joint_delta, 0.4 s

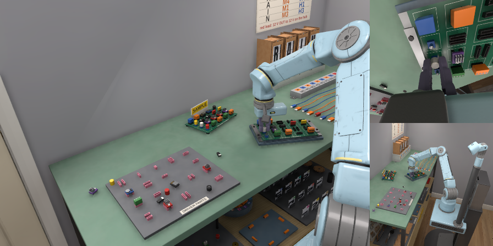R joints 62 42 50 99 -56 67 15, 511 -257 41, 0 0 -100, -52 -85 0, 12. Torso joints 436. Base. Camera -110 469 577, 75 -47 -47, -57 -82 -8

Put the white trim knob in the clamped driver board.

R500500500500500501500515 B500500500
